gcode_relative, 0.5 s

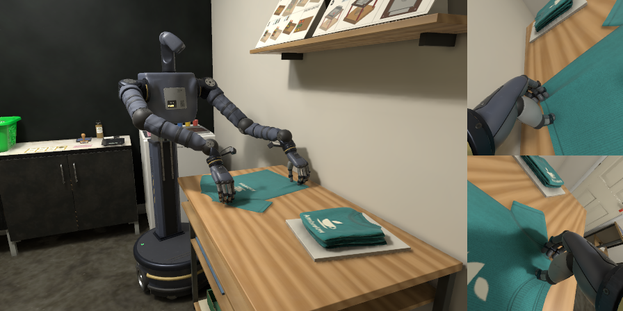R 696 -53 816, 2 0 -100, 100 -5 2, 37, tips 15 19 125, 21 71 125, 4 71 125, -12 71 122, -28 75 109. L 715 323 816, 2 0 -100, -100 5 -2, 37, tips 15 -19 125, 21 -71 125, 4 -71 125, -12 -71 122, -28 -75 109. Base. Camera 1651 -671 1300, -80 55 -26, 57 82 -1

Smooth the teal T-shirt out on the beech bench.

T1 G91 G1 X0.0 Y0.0 Z0.0 A0.0 B0.0 C0.0 S19.6
T1 M100 (thumb) 0.3 7.4 0.3
T1 M100 (index) 0.0 -7.4 0.1
T1 M100 (middle) 0.0 -7.9 0.1
T1 M100 (ring) 0.0 -8.0 0.0
T1 M100 (little) 0.8 -8.4 0.0
T2 G91 G1 X0.0 Y0.0 Z0.0 A0.0 B0.0 C0.0 S19.5
T2 M100 (thumb) -0.1 -7.3 0.2
T2 M100 (index) 0.0 7.5 0.1
T2 M100 (middle) 0.0 7.7 0.0
T2 M100 (ring) 0.0 8.0 0.0
T2 M100 (little) 0.8 8.4 0.0
